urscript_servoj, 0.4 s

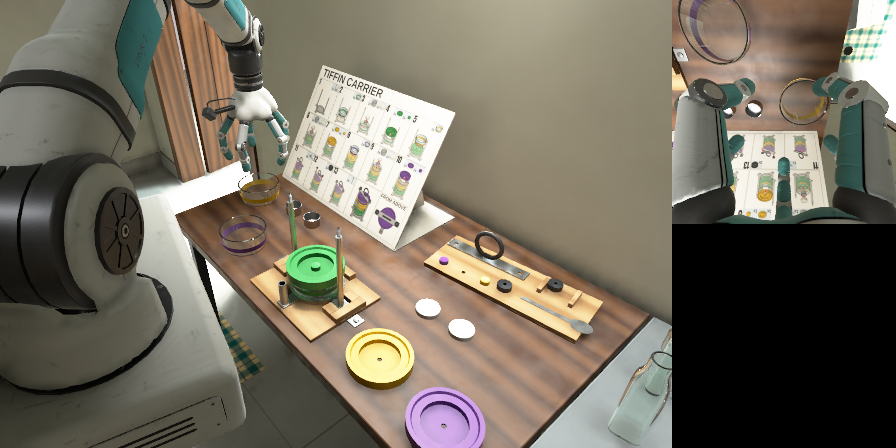R joints -60 56 66 0 58 12, 399 587 904, 0 -1 -100, 67 74 -1, 111, tips 0 -64 147, 60 -20 147, 37 51 147, -37 51 147, -61 -20 147. Torso joints 708. Base. Camera 132 -368 1384, 35 74 -57, 89 -45 -3
servoj([-1.0465, 0.9753, 1.1605, -0.0015, 1.0092, 0.2100])
rq_move(75)
set_thumb([0.000, -0.064, 0.147])
set_index([0.060, -0.020, 0.147])
set_middle([0.037, 0.051, 0.147])
set_ring([-0.037, 0.051, 0.147])
set_little([-0.061, -0.020, 0.147])
set_torso([0.708])
set_base([0.000, 0.000, 0.0000])

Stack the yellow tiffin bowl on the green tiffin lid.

servoj([-1.0720, 1.1439, 0.9393, 0.0006, 1.0534, 0.2343])
set_thumb([0.000, -0.063, 0.147])
set_ring([-0.038, 0.051, 0.147])
set_base([0.000, 0.000, 0.0001])
